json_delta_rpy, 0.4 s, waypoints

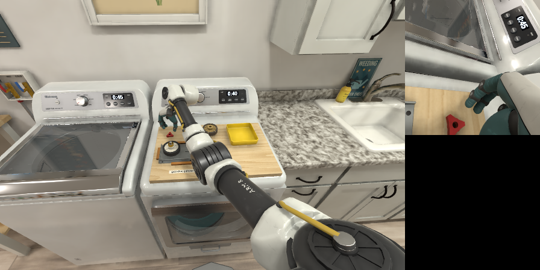R 695 -268 1040, 4 -2 -100, 86 50 2, 40, tips 15 19 125, 24 75 126, 7 74 125, -10 40 66, -21 39 60. Base. Head -33 40. Camera 66 -50 1544, 64 -41 -65, -54 -84 0

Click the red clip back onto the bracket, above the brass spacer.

{"arm": {"position": {"x": 1.5, "y": -0.8, "z": -30.8}, "rotation": {"roll": 0.1, "pitch": 0.1, "yaw": 3.0}, "thumb": {"thumb_x": 0.1, "thumb_y": -0.1, "thumb_z": 0.0}, "index": {"index_x": -0.1, "index_y": -0.5, "index_z": 0.0}, "middle": {"middle_x": 0.0, "middle_y": -0.5, "middle_z": 0.0}, "ring": {"ring_x": -0.1, "ring_y": -0.1, "ring_z": -0.5}, "little": {"little_x": 0.4, "little_y": 0.0, "little_z": 0.1}}, "base": {"forward": 0.1, "left": 0.2, "turn_left": 0.0}}
